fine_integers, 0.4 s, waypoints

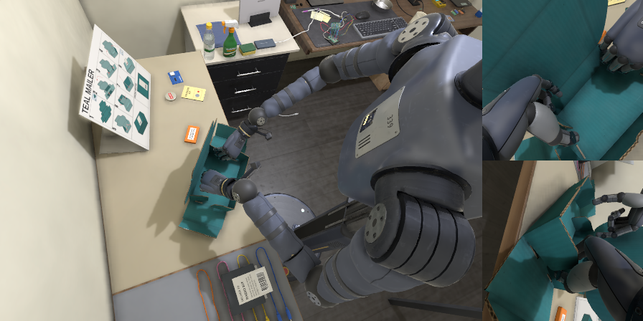R 464 -51 853, 61 13 -78, -20 98 1, 0, tips 17 43 122, 23 55 125, 6 52 125, -12 50 120, -28 50 109. L 427 107 912, 7 -2 -100, -98 20 -8, 49, tips 15 -3 125, 15 -90 125, 6 -44 74, -10 -40 66, -22 -39 60. Base. Camera 313 380 1747, 6 -44 -90, -92 -38 12
46428,-5139,85263,-2427,24553,952,0,1742,4254,12244,2310,5481,12522,613,5203,12502,-1232,5001,12041,-2752,4960,10926,42680,10721,91214,-19544,23981,-928,4891,1524,-312,12462,1484,-9041,12534,621,-4366,7409,-988,-3994,6594,-2160,-3901,5955,0,0,0

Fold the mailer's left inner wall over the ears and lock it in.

46438,-5246,84394,-2463,24731,857,0,2043,7428,10399,1912,3467,11507,525,4153,11981,-1145,4685,11905,-2742,4956,10926,41828,17982,93651,-20413,21970,-2071,4887,1503,-324,12387,1505,-9034,12512,621,-4405,7422,-1005,-3999,6639,-2126,-3906,5990,2,2,0
